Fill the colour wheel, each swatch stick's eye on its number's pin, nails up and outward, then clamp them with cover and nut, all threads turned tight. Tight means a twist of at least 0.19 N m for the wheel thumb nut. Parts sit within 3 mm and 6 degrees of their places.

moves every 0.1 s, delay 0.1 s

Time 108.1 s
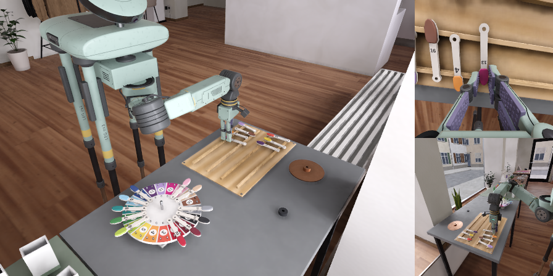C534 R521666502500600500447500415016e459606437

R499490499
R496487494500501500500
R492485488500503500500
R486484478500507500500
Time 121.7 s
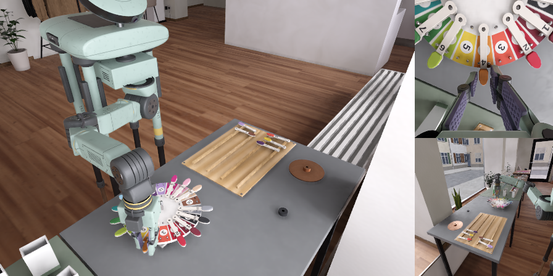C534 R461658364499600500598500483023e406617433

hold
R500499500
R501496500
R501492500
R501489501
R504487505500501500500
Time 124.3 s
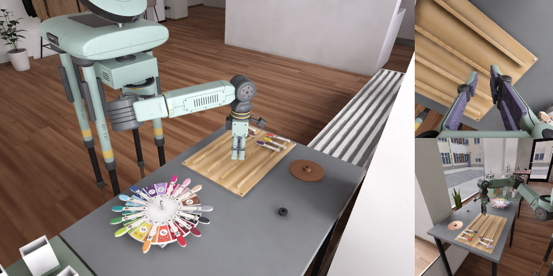C534 R532654462500600500481500402023e446603435

R539504553500527500500e553504512
R537506551501524499500
R534507547500521499500
R529508540500516499500e540508516
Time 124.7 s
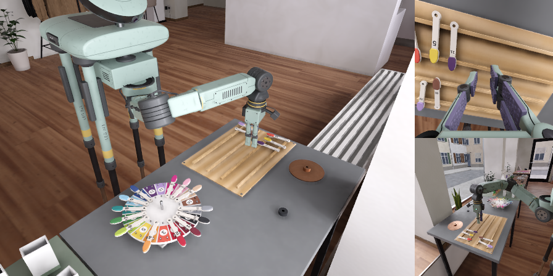C534 R547656483500600500449500414023e467602442

R524510533500512499500e535516512
R517511522501507499500
R510509514
R504507506500501500500
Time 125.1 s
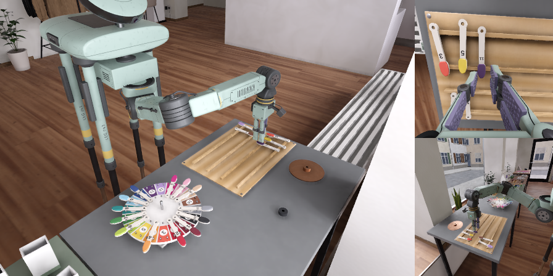C534 R554659493500600500439500421023e477607445

R502505502
hold
R500501500
hold
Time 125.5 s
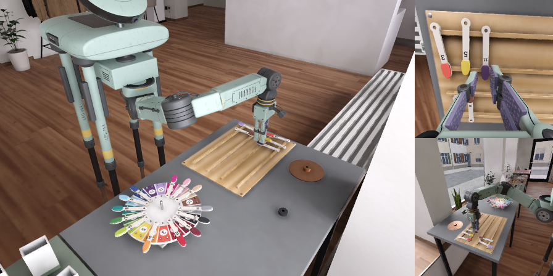C534 R555661494500600500439500421024e478607446

hold
R500501499
R499502499
R499505499
R499507499
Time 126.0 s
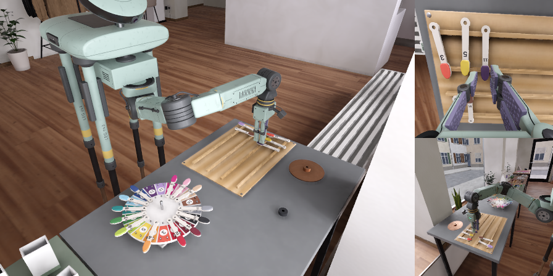C534 R555662494500600500439500421023e478608446

R500508498500500499500
R500508499
R499506500
R499504500
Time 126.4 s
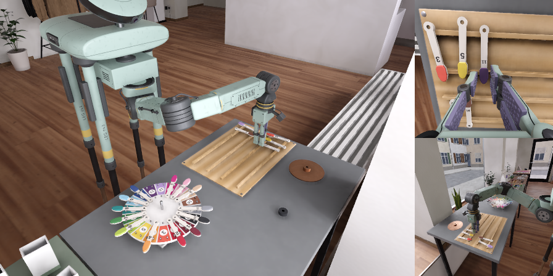C534 R554665493501600500439500421023e477609445

hold
hold
R500500500500500500489
hold
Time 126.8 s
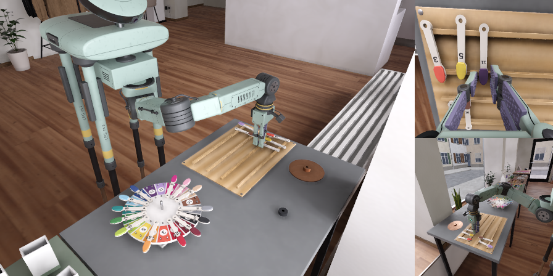C534 R554666493501600500439500421023e477609445

hold
hold
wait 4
R500498500
R500496500
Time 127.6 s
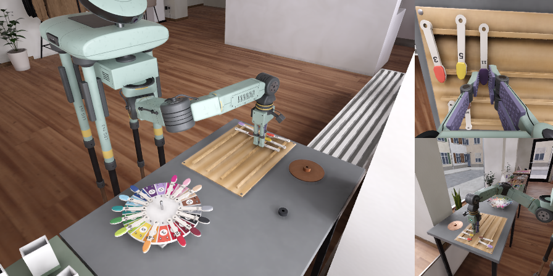C534 R554666493501600500439500421016e477609445

R500492500
R498489499
R493486496
R486484491500501500500
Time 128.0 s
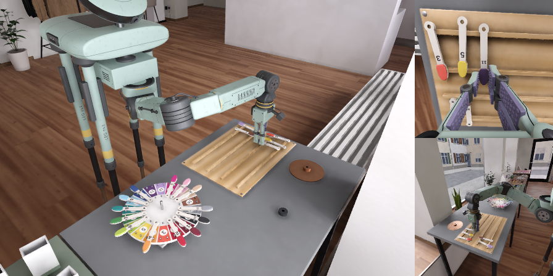C534 R554663493501600500439500421016e477608445

R475484483501502500500
R464486476501503501500
R454489470500505501500
R447491466500506501500e442499480
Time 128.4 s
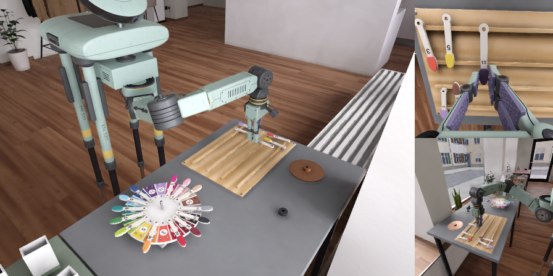C534 R545657487501600500437501422016e466605441

R443494463500506501500e436504481
R442495462500507501500
R440496461500507501500
R440495461500507501500
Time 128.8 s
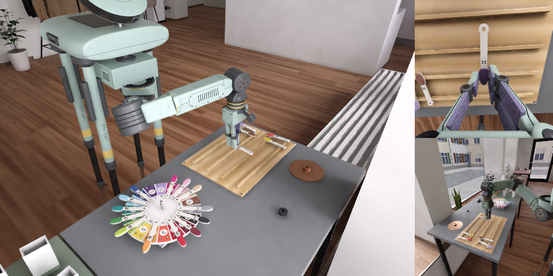C534 R522654472501600500430501428016e441605433

R440495461500507501500
R440495461500507501500e433513507
R439496460500507501500e432510514
R440496461500507501500e433501523
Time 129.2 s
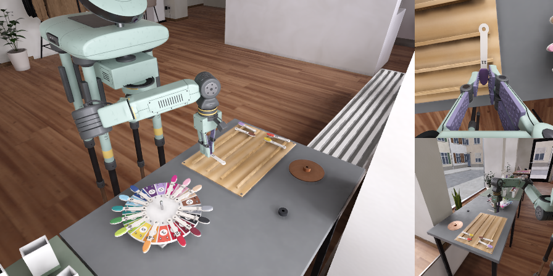C534 R498651456501600500424501435016e411609434

R440495461500507501500e436498529
R441495462500507501500e442492535
R443497462500506501500e450496534
R446499464500506501500e458502530
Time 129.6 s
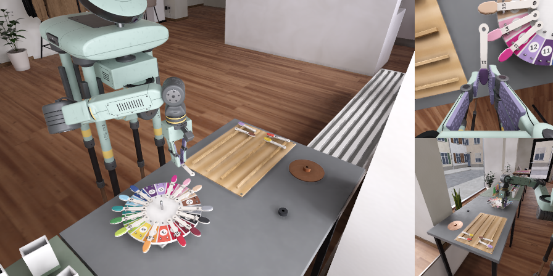C534 R474650441501600500418501443016e385610445

R454505470500504501500e468500527
R462509475500503501500e475496525
R474510483
R484510489499501500500
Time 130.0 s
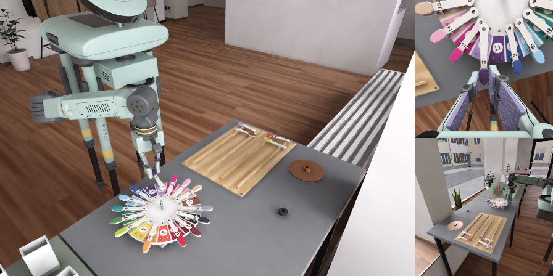C534 R453652427500600501414501449016e369610458

R493508495
R497505498
R500502500
hold
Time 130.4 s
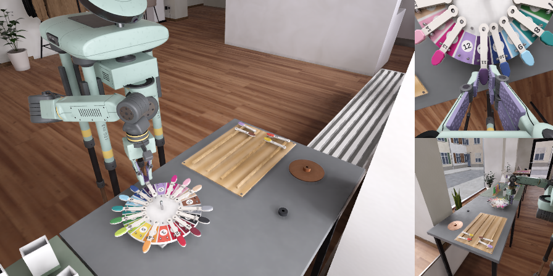C534 R450654425500600500414500449016e367611459

hold
hold
R500501500
R501502500
R501504501500501501500
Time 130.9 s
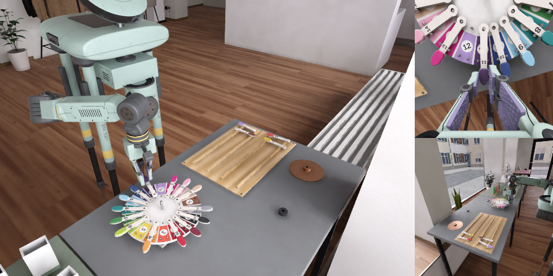C534 R450655425500600500414500449016e368611459

R501505501
R501506501
R501505500
R501504500
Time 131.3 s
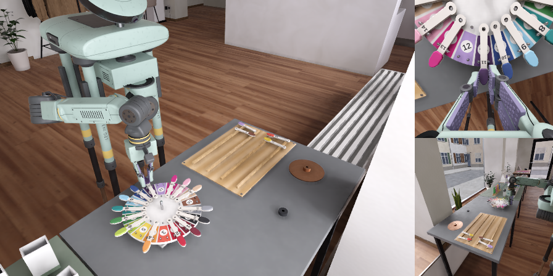C534 R450657425499600500413500450016e368611458

R500503500500500500510
R500502500500500500507
hold
hold
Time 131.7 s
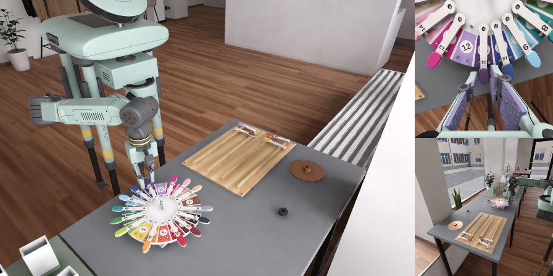C534 R450658425499600500413500450024e368612458

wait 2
R500498500
R500496500
R500493500
R501490501
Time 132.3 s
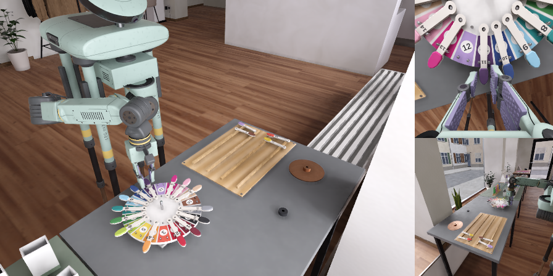C534 R450657425499600500413500450023e368612458

R505486504
R510484509500499500500
R519486516
R528489524500498500500
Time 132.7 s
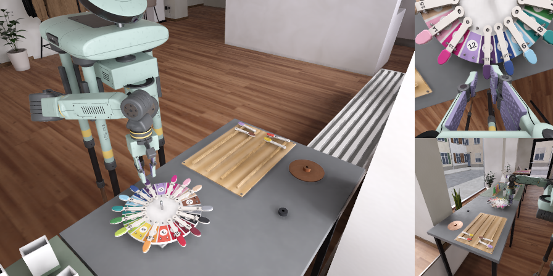C534 R452652427499600500414499450023e370609458

R538493532500496500500
R543498537500495500500
R547501541501494499500
R550503544501494499500e543495473
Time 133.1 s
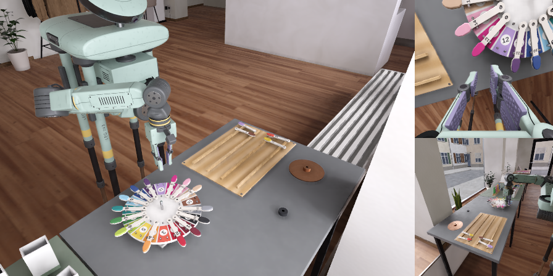C534 R467649439499600500416499446023e379602453

R551504544501494499500e551501469
R551505544500493500500e558505468
R551505544500493500500e564505472
R551505544500493499500e567503479
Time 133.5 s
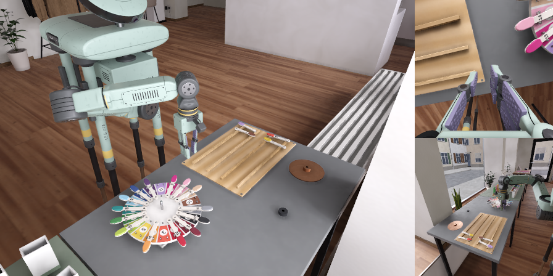C534 R487650457499600500421499438024e399600441

R551505543501494499500e570507483
R551504544501494499500e572504490
R552505545501494499500e572498499
R551504543500494499500e573505504
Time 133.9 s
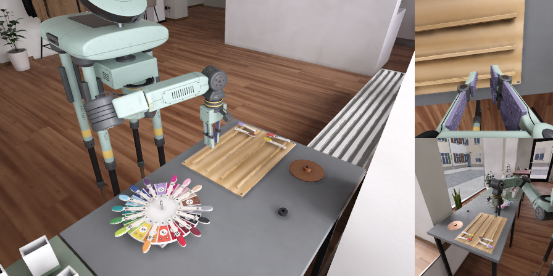C534 R508652475499600500427499431023e429602434

R551504544500493499500e573508509
R551506543500493499500e569506516
R549506541500494499500
R545507537500496499500
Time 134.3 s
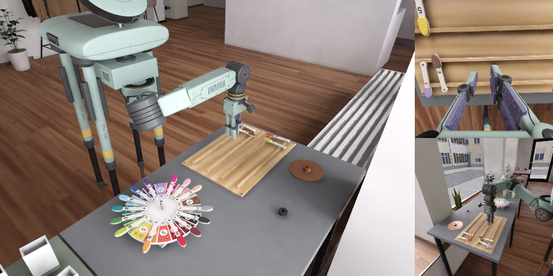C534 R529654494499600500434499425023e459603438

R538509531501497499500
R530511525501497499500
R520511516
R513509510
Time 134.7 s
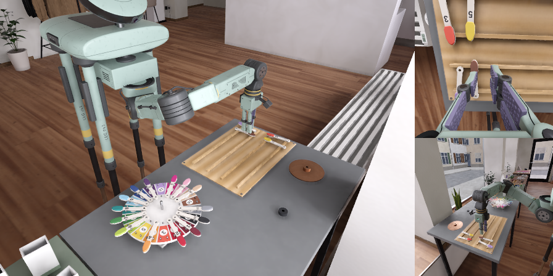C534 R544658507499600500439499421023e478604447

R506507504
R503504500
R500502499
R500501499
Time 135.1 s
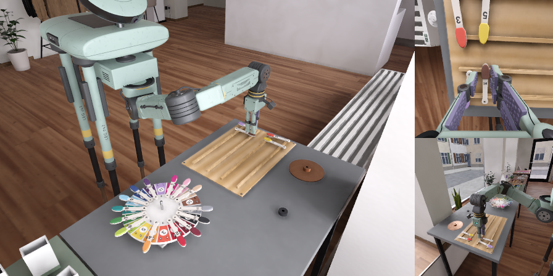C534 R548661510499600500439500421023e481605449

hold
hold
R500501500
R499503499
R499506499499500499500
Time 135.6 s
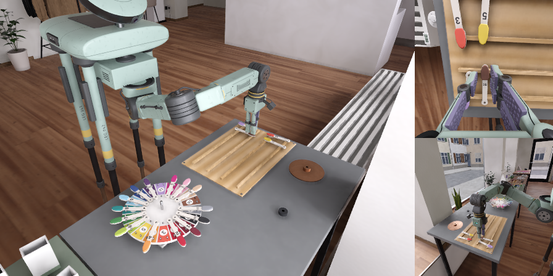C534 R548661510500600501439500421023e481605449

R499507498
R499508499
R499508499
R499506499
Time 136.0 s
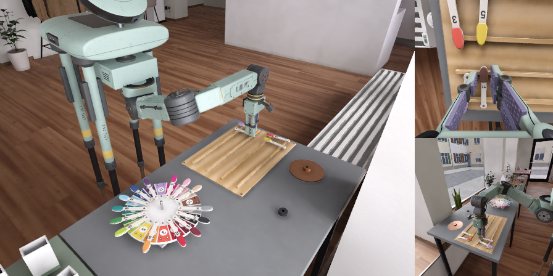C534 R548664510501600500439500421023e481606449

R500504499500500500489
R500502500
R501501501
hold
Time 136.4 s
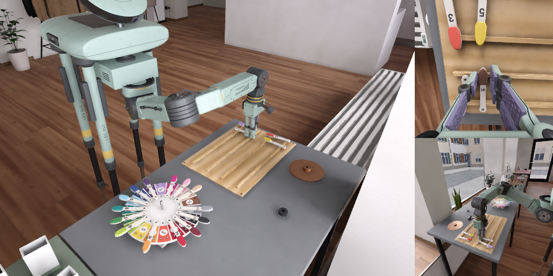C534 R547666509501600500439500421019e480607448

hold
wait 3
R500498500
R500496500
R500492500
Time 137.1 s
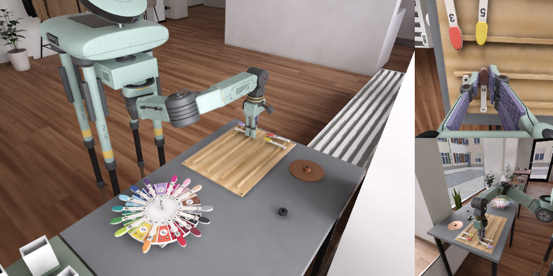C534 R548666510501600500439500421016e481607448

R499490499
R497487495
R494485488500498500500
R489485478500496500500
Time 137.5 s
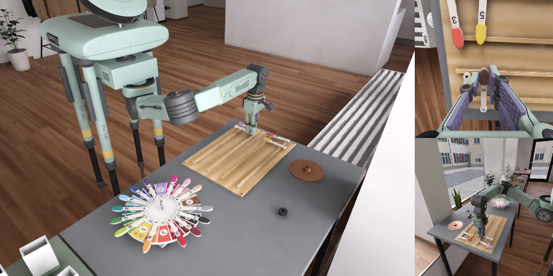C534 R547662509501600500439500421016e480605448

R484486469500493501500
R479489458500489501500e468507479
R476491449500486501500
R473493443500483500500
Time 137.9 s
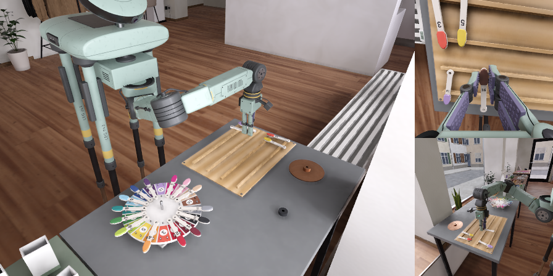C534 R541656497500600500447500415016e469605442

R471494442500482500500
R470495441499481501500
R471495440499481501500e453506488
R471495440500480501500e453500493
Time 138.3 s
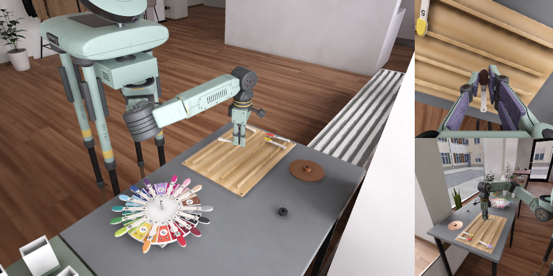C534 R528653470501600500473500404016e445611432

R471495441500481501500e456503495
R470495440499480500500e457496500
R471495440499481500500e461496502
R471495441499481500500e467502501
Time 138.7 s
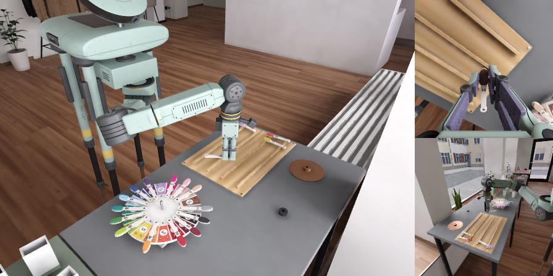C534 R517651448500600501497501400016e431611431

R471496441500481501500e470497504
R473498445500483501500e475494505
R475500449499485500500
R479505456499489500500
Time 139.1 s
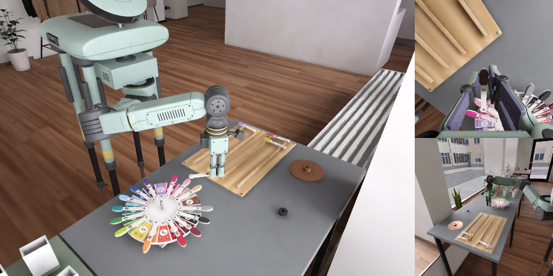C534 R504649422500600501525501403016e416610432

R484509466499493500500
R490510477499495500500
R493509486e495499501
R497508493e496492503
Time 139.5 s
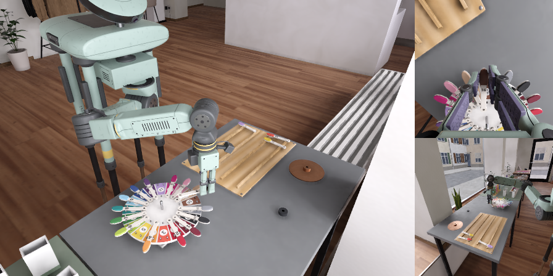C534 R499652410500600500534500406016e414613432

R499504498e497489504
R500502501
hold
hold
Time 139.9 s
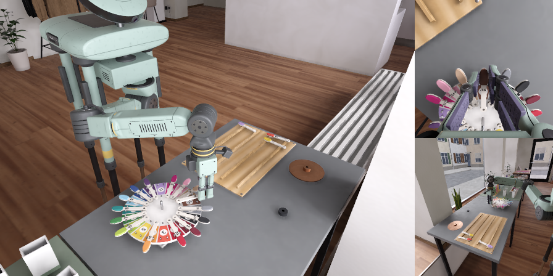C534 R498654408500600500535500406016e412610433

hold
R501501500
R501502500
R501504500
R501506501
